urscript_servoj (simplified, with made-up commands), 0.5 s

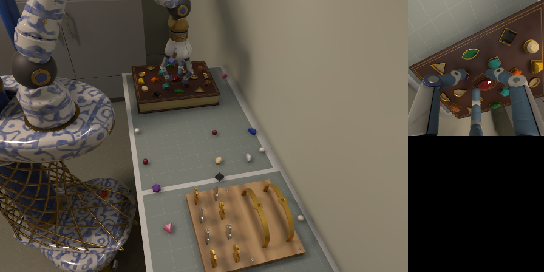R joints -44 23 -14 108 7 49 -118, 423 234 94, 0 0 -100, -82 57 0, 42, tips 0 -29 147, 25 15 147, -25 15 147. Torso joints 521. Base. Camera 545 -653 711, -1 70 -72, 99 8 7
servoj([-0.7679, 0.3976, -0.2378, 1.8935, 0.1191, 0.8598, -2.0653])
rq_move(180)
set_thumb([0.000, -0.029, 0.147])
set_index([0.025, 0.015, 0.147])
set_middle([-0.025, 0.015, 0.147])
set_torso([0.521])
set_base([0.000, 0.000, 0.0000])

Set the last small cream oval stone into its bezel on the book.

servoj([-0.5361, 0.4447, -0.3481, 1.8273, 0.1841, 0.8997, -2.2584])
set_thumb([0.000, -0.029, 0.146])
set_base([0.000, 0.000, 0.0001])
